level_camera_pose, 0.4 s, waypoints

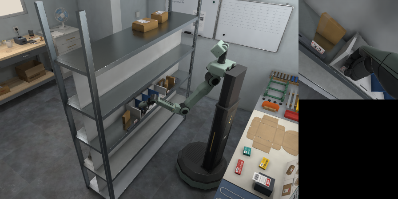R -50 1400 1711, 6 99 10, -85 0 53, 0, tips 18 47 148, 31 66 149, 8 65 150, -14 52 68. Base. Camera 1440, 0 58 81, 100 -1 0
R488850678506599510415500553000t500500500i500500500m500500500r500500500 B500500500

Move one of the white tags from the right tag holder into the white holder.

R488851679503600506415499553000t501511497i499495498m500495498
